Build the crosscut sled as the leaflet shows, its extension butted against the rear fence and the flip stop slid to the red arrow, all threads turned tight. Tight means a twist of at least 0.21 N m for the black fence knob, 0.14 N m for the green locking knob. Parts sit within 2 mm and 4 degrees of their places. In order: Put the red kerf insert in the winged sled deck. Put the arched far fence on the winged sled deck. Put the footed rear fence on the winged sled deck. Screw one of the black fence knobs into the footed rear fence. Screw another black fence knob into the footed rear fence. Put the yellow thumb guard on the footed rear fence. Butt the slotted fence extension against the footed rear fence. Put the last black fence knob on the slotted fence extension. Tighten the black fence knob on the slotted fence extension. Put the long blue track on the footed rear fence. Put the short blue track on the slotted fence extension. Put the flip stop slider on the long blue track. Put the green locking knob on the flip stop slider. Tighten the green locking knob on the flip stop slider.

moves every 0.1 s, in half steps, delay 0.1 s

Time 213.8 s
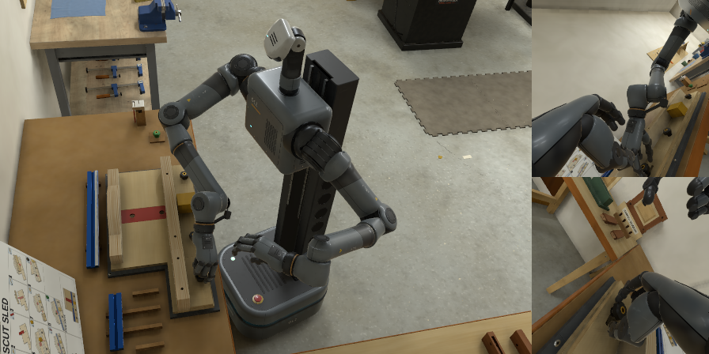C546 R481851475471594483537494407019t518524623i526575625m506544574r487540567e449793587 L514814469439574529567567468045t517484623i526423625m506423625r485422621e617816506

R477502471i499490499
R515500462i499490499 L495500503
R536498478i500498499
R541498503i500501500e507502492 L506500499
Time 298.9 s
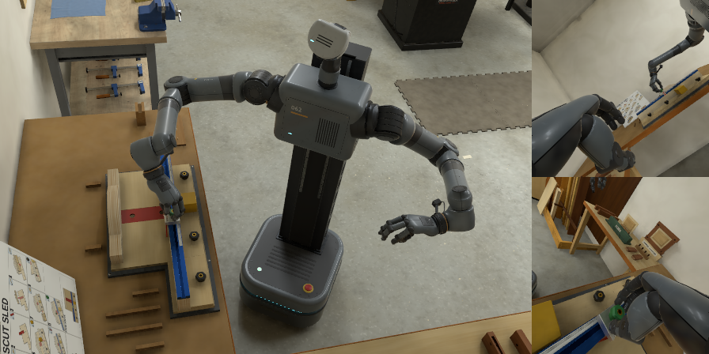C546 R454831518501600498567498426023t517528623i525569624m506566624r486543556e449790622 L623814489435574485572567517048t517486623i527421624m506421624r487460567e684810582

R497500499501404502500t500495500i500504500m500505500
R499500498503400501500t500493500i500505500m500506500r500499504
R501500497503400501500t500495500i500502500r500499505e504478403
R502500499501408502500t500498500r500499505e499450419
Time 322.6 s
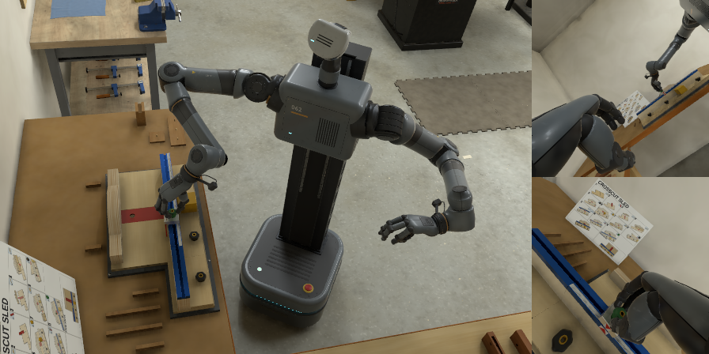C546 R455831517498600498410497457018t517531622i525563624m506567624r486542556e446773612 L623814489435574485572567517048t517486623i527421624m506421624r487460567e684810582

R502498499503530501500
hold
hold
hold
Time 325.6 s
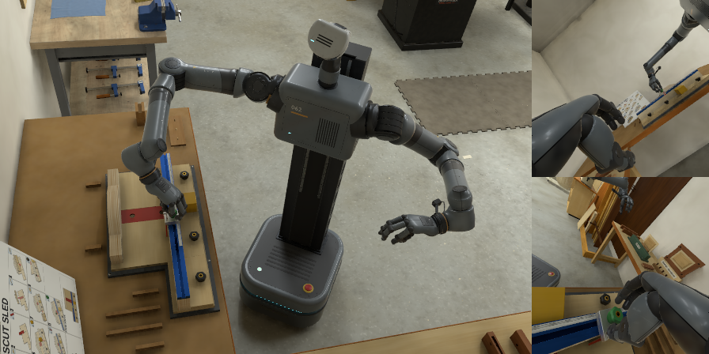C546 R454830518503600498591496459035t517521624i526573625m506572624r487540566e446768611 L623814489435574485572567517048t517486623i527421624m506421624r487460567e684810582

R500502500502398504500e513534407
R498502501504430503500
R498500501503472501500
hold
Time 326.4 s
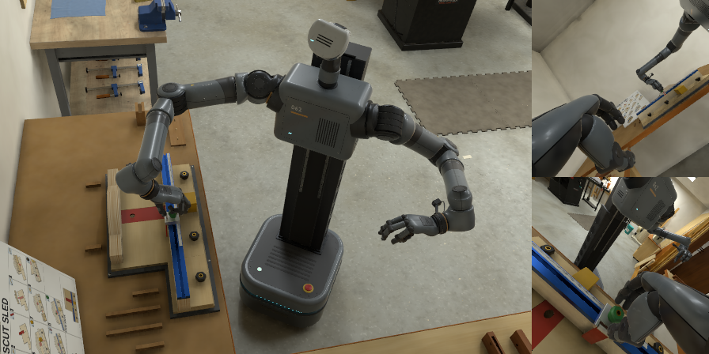C546 R454830518503600500595497530035t517521624i526573625m506572624r487540566e447776592 L623814489435574485572567517048t517486623i527421624m506421624r487460567e684810582

hold
hold
R499502503
hold
hold
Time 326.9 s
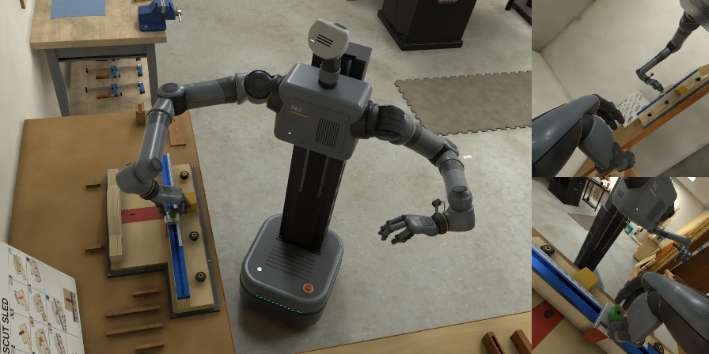C546 R454831518503600500595497530035t517521624i526573625m506572624r487540566e447776592 L623814489435574485572567517048t517486623i527421624m506421624r487460567e684810582

hold
R499500503501504502500t500505500i499494500m500496501
R496502506501508502500t500511500i499488500m500491501
R497502504501520502500t500512500i499493500m500488500
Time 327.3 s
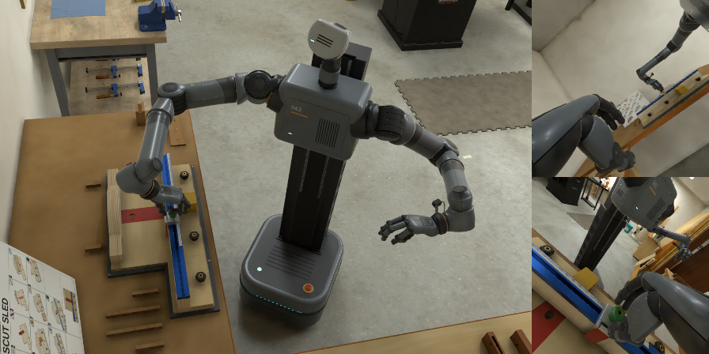C546 R454831518502600501596498528030t517523624i526570625m506571625r487540566e447776592 L623814489435574485572567517048t517486623i527421624m506421624r487460567e684810582

R500500500500538500500t500505499i500495499m500497499
R500500500500562500500t501505498i500494498m500496498e491478555
R501500502499582498500t502517495i499489497m500491496r500500498
R500498500499592498500t504527490i499485495m500486494r500500497
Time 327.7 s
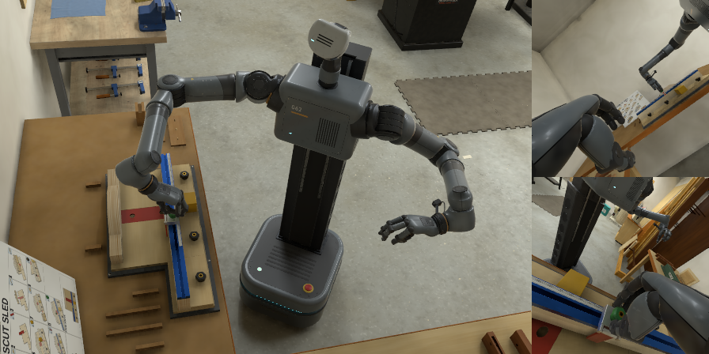C546 R454831518502600501600498492021t516527624i525564625m506567625r487540566e446774600 L623814488435574485572567517048t517486623i527421624m506421624r487460567e684810582

R500498500499594498500t504531487i499483494m500484493
R500498500498596501500t504531487i499483494m500483493r500500497
R501498497498592501500r500500497
R501498497497582499500t504530488
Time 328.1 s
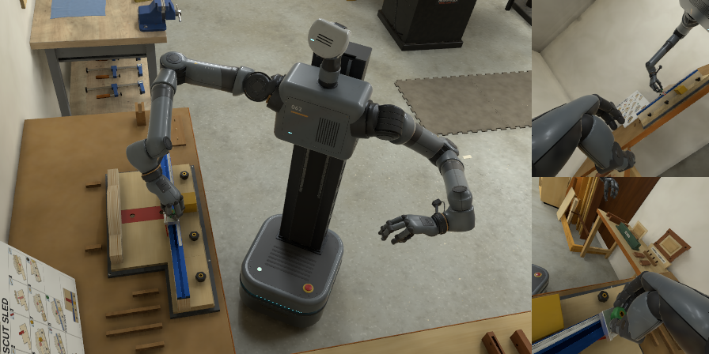C546 R454831519501600500576499435018t516530623i525563625m506566625r487540563e446764617 L623814489435574485572567517048t517486623i527421624m506421624r487460567e684810582

R499498498498572501500t504529488r500500497
R500500500498566501500t504527490i499485495m500484493
R502500499497562499500t504526490m500485493r500501497
R502500499497560499500t504525491m500485494
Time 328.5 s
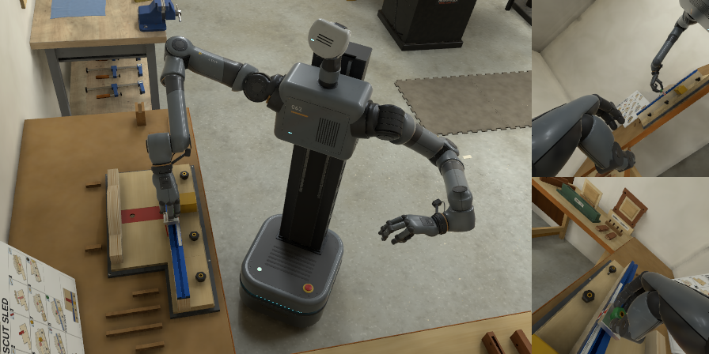C546 R455831518500600499522499402018t516530623i525563625m506566625r487540559e450754626 L623814489435574485572567517048t517486623i527421624m506421624r487460567e684810582

R502500499498562501500i499486495r500501498
R501500497498566501500t503524491m500486494r500501499
R501498497498570501500t503524492i499486496r500501499
R501498497497578499500t503523492i499487496r500501499
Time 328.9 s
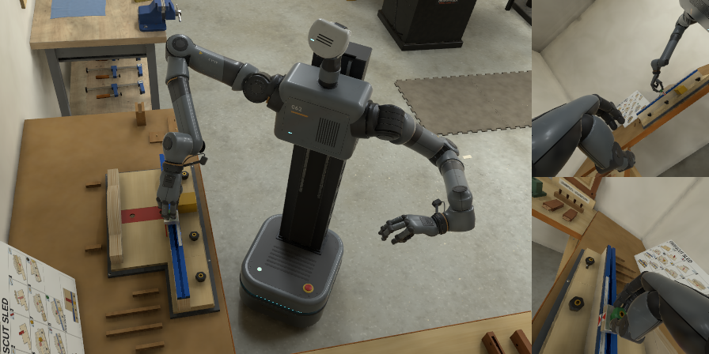C546 R455831518499600499474498403018t516530623i525563625m506566625r487542557e450754628 L623814489435574485572567517048t517486623i527421624m506421624r487460567e684810583

R500500496497586499500e484550461
R500498496498592501500
R500498496500594500500
R500498496500594500500
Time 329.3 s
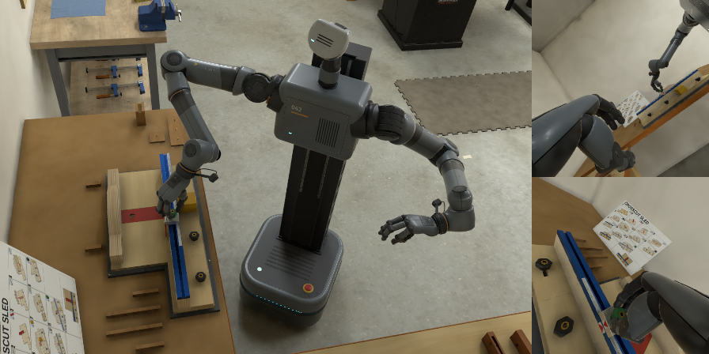C546 R455831517498600499420498440019t516529623i525563625m506566625r486543556e447764621 L623814489435574485572567517048t517486623i527421624m506421624r487460567e684810582

R500498496500594500500
R501498497501572502500e506550424
R502498499501534502500
hold
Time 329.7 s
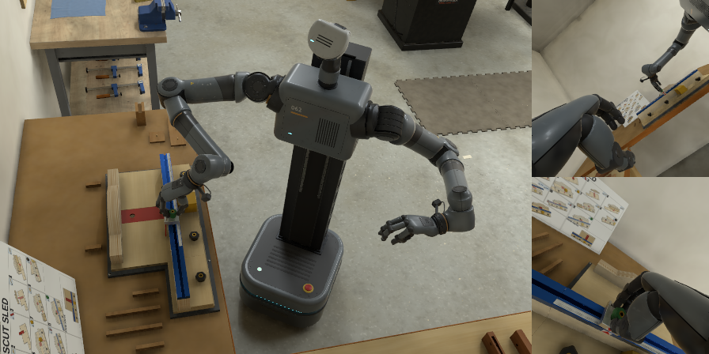C546 R455831516497600500400497494019t516529623i525563625m506566625r486543556e446779604 L623814488435574485572567517048t517486623i527421624m506421624r487460567e684810582

hold
R500498500
Rt503520493i499489496m500488495
R500498500502498499500t501508498i500495499m500495498
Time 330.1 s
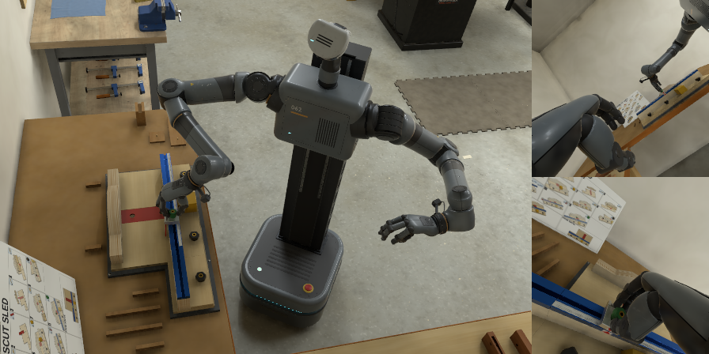C546 R455831517497600500400497495019t516529623i525563625m506566625r486543556e446780602 L623814489435574485572567517048t517486623i527421624m506421624r487460567e684810582

R501498502502496499500t500499500i500501500m500501500
R501498502502484499500t500499500
R501498502500466500500t500499500i500502500m500502500
R499498503499438498500t500499500i500502500m500502500
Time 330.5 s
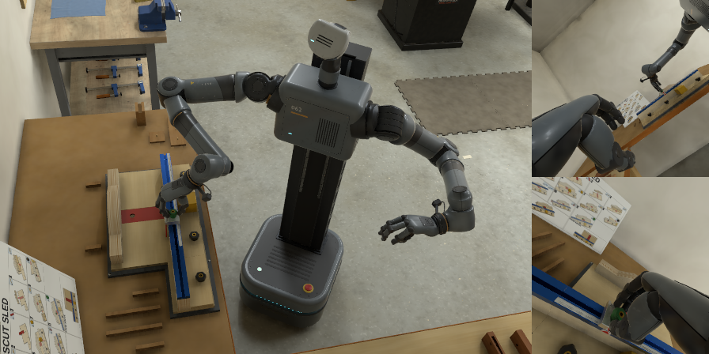C546 R455831517497600501401497486023t516527623i525565625m506568625r486543556e446779603 L623814488435574485572567517048t517486623i527421624m506421624r487460567e684810582

R500498504499412498500t500496500i500505500m500504500r500500501
R501500506500398500500t500493500i501508500m500506500r500499505
R500500504500394500500m500503500r500497506
R499498503499400498500t501497500i500503499m500501499r500498507
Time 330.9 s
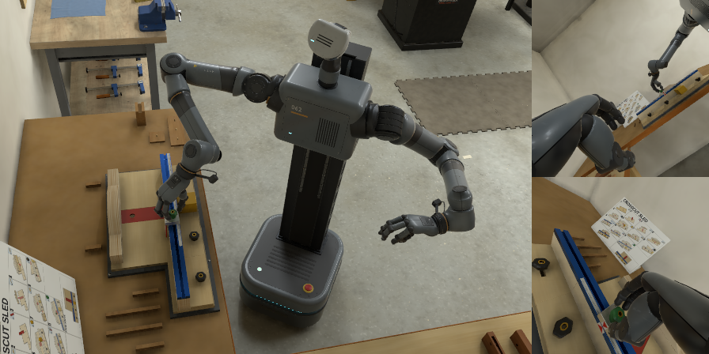C546 R455831517498600500431499428034t516522624i526571625m506573625r487542559e447766620 L623814489435574485572567517048t517486623i527421624m506421624r487460567e684810582

R499498503499412498500t501500500r500499505
R499500503499420498500r500500504
R496500502499428498500t500501500
R494498501497436499500
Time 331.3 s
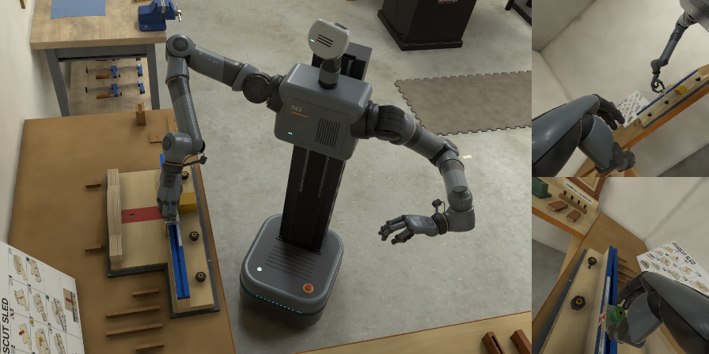C546 R455831518499600500490499400035t517521624i526572624m506572624r487540566e450754628 L623814489435574485572567517048t517486623i527421624m506421624r487460567e684810582

R496498502499440498500
R498498501500438500500
R500498500500432500500
R500500500501430497500e485534465
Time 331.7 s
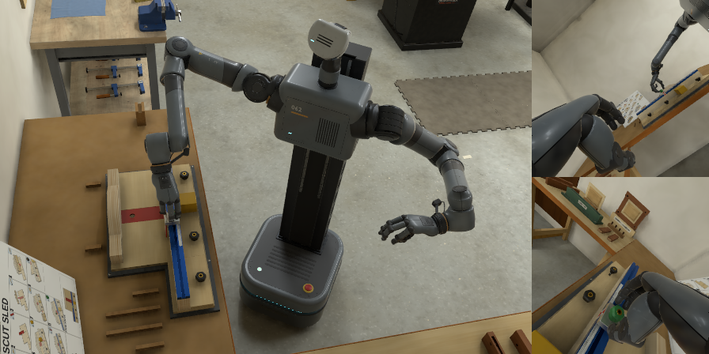C546 R454831518500600498537498407035t517521624i526572624m506573624r487540566e450754626 L623814489435574485572567517048t517486623i527421624m506421624r487460567e684810582

R498500501501420497500
R498500501502404499500
R498502501500394500500e489562417
R498502501500394500500
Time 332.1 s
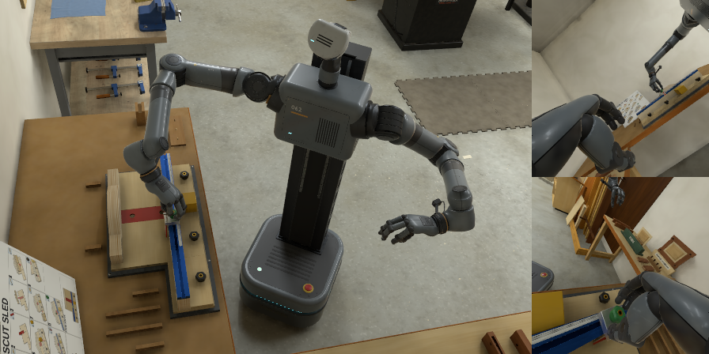C546 R454831519503600499586497450035t517521624i526572624m506573624r487540566e446764616 L623814489435574485572567517048t517486623i527421624m506421624r487460567e684810582

R498502501503394501500
R498502501504396503500
R498502501504426503500
R498500501504470503500
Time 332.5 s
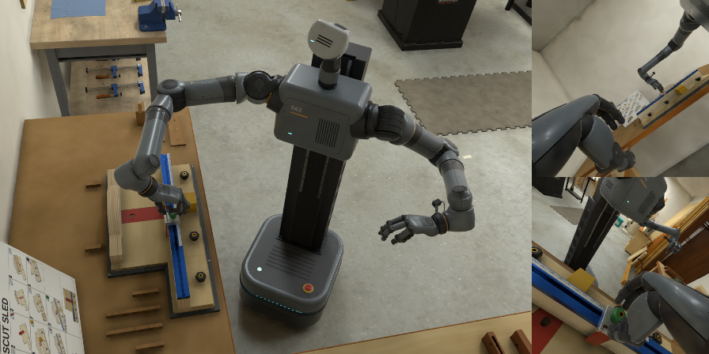C546 R454831518504600500597496524035t517521624i526572624m506573624r487540566e447775596 L623814488435574485572567517048t517486623i527421624m506421624r487460567e684810582

hold
hold
R499502503500500500500
hold
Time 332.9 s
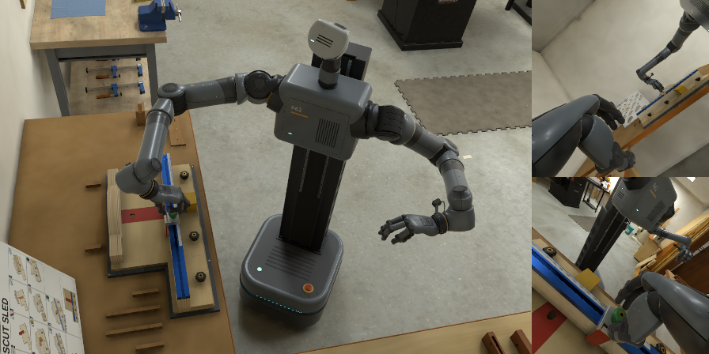C546 R454831519503600501595497530035t517521624i526572624m506573624r487540566e447776592 L623814489435574485572567517048t517486623i527421624m506421624r487460567e684810582

hold
hold
R501500497501502502500t500501500m500499500
R502500495499508503500t500507500i499494500m500494500e499494503
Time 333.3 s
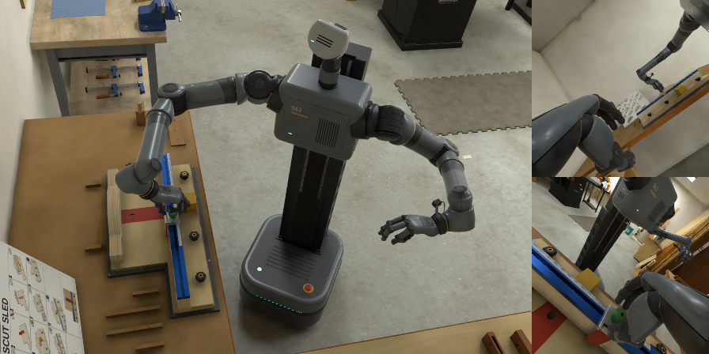C546 R454831519503600501595497530035t517521624i526572624m506573624r487540566e447776592 L623814489435574485572567517048t517486623i527421624m506421624r487460567e684810582

R502500495498522501500t500512500i499489500m500489500
R500500500500538500500i499489500m500489500
R501500502500564500500t500502499i500500499m500500499
R501500502498590501500t502514495i500497498m500496497r500500498e489462583
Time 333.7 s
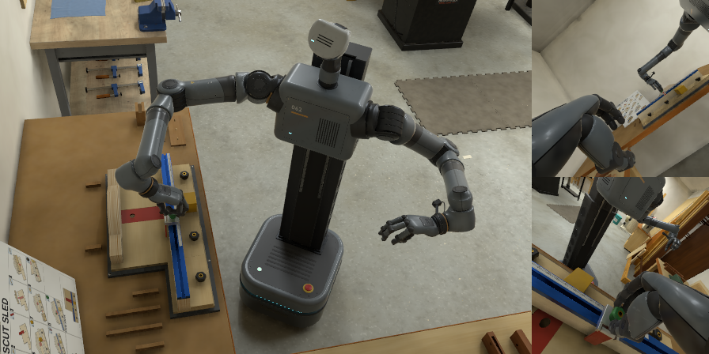C546 R454831518502600501600498508022t516527624i525565625m506566626r487540566e447775595 L623814488435574485572567517048t517486623i527421624m506421624r487460567e684810582

R501500502497600499500t503525490i499492496m500490494r500500497
R501498502496602497500t504528489i499487496m500486494
R502496499497600499500t504527490i499485496m500484494r500500497
R502498499500598500500r500500497
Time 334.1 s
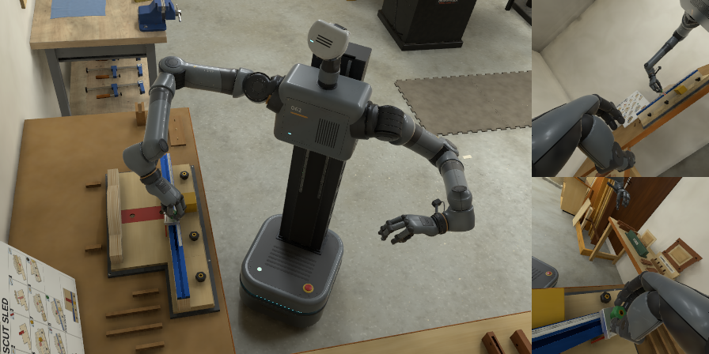C546 R454831518501600499584498446019t517531622i525566624m506567624r487540564e446766614 L623814489435574485572567517048t517486623i527421624m506421624r487460567e684810582

R502498499497584499500i499486496
R500498500497570499500t503528489r500500497
R500498500497562499500
R502500499498560501500
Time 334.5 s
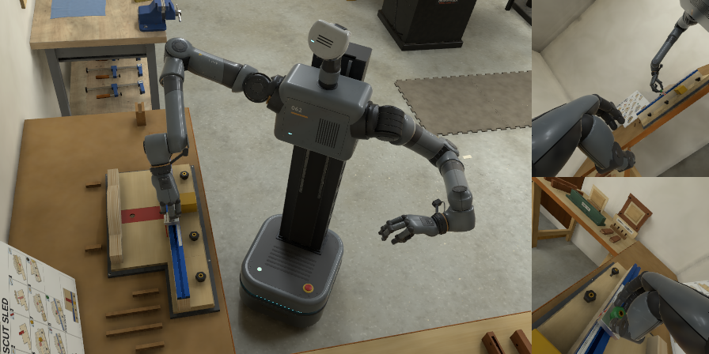C546 R455831518500600499528499404019t517530623i525565624m506567624r487540560e449755625 L623814489435574485572567517048t517486623i527421624m506421624r487460567e684810582

R504500500498560501500i499487496r500501498
R504500498497562499500
R501498497497552499500
R499498498498528501500m500484493r500501499
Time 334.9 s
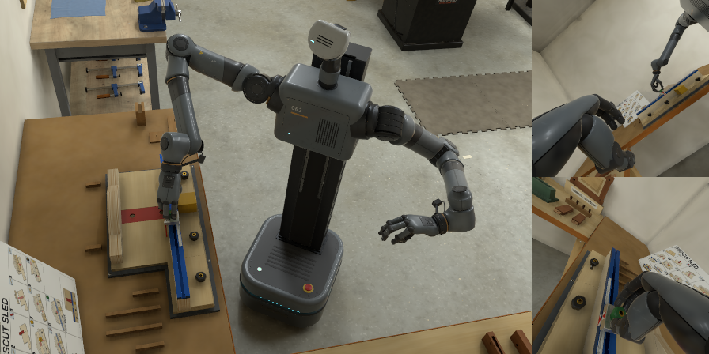C546 R455831518499600498483498401019t516530623i525565624m506567624r487541558e451753628 L623814489435574485572567517048t517486623i527421624m506421624r487460567e684810582

Rt504526490i499488496m500485493
Rt503519494i499492498m500488496r500501499
Rr500501499
hold
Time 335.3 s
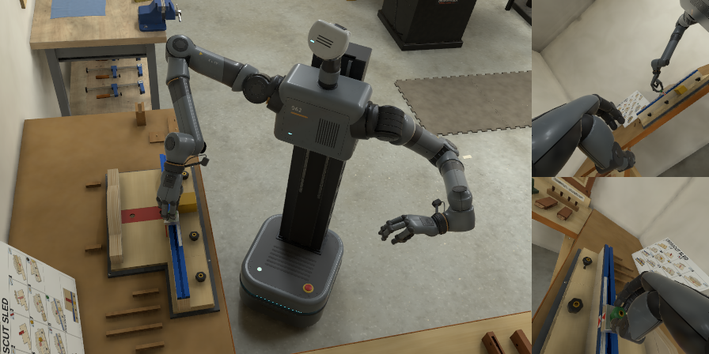C546 R455831518499600498476498403019t516530623i525565624m506567624r487542557e450754628 L623814489435574485572567517048t517486623i527421624m506421624r487460567e684810582

Rt503519494m500488495
R499498498
hold
hold
R499496498499514498500
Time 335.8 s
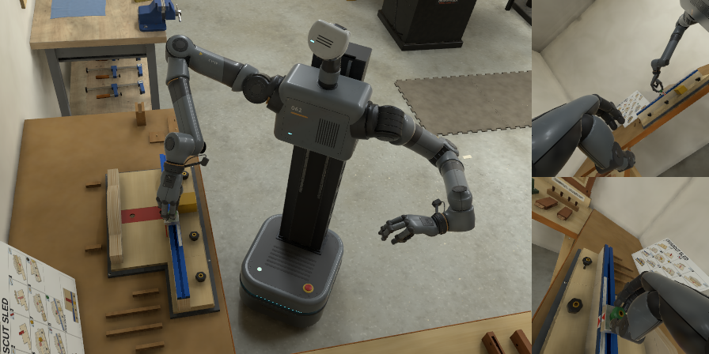C546 R455831518499600498476498403020t517530623i525565624m506567625r486543556e450754628 L623814489435574485572567517048t517486623i527421624m506421624r487460567e684810582

R502496499499530498500
R502498499497534499500
R502498499498534501500
R500498500500534500500
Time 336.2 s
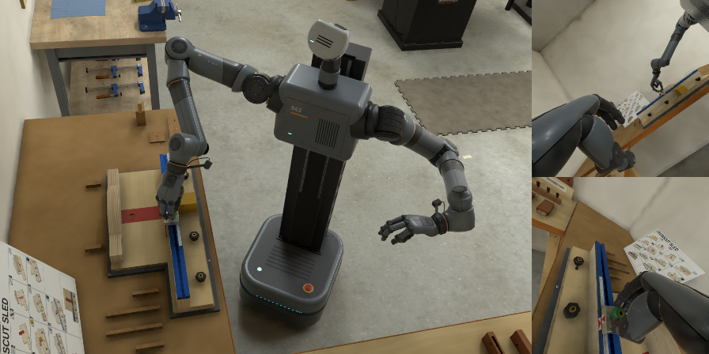C546 R455831517499600497460497408020t517530623i525565624m506567625r486543556e450756627 L623814489435574485572567517048t517486623i527421624m506421624r487460567e684810582

R500498500500532500500
R500498500500532500500
R500498500500534500500e492520479
R502498499500534500500
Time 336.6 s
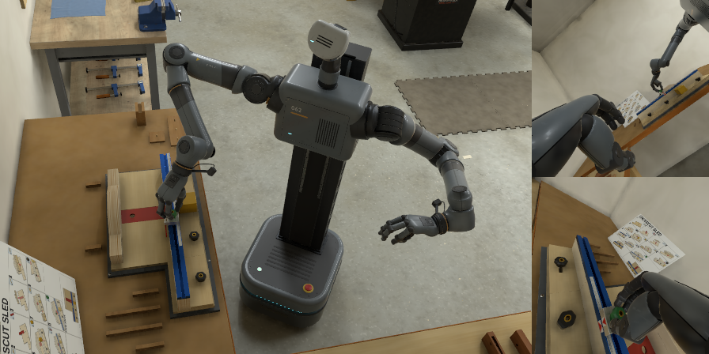C546 R455831517499600497438497422020t516530623i525565624m506567625r486543556e448761624 L623814489435574485572567517048t517486623i527421624m506421624r487460567e684810582

R502498499500534500500t504521493i499491497
R500500500500534500500t505524492i499490497m500486494
R500500500501534502500t506527490i499489496m500485493
R500498500501534502500t507528489i499488496m500484493
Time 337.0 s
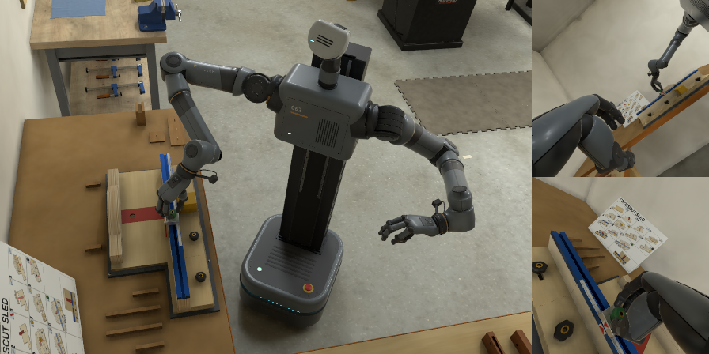C546 R455831517499600498420498440019t515530623i525564624m506567625r486543556e447766619 L623814489435574485572567517048t517486623i527421624m506421624r487460567e684810582

R500498500500532500500
R500498500500524500500
R500498500500516500500
R500498500500512500500
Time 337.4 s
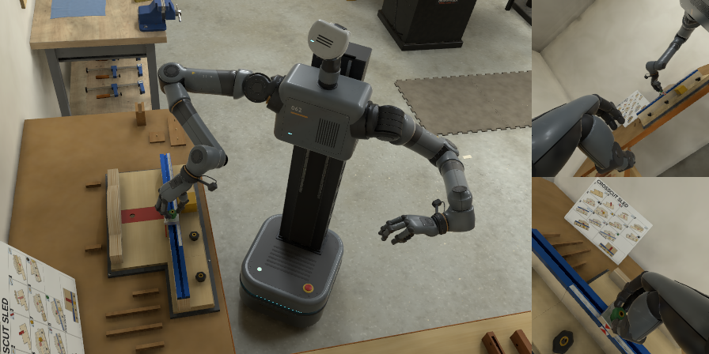C546 R455831517498600498409497458019t514530623i525564624m506567625r486543556e446772613 L623814488435574485572567517048t517486623i527421624m506421624r487460567e684810582

R501500502500498500500
Rt509528489
hold
hold
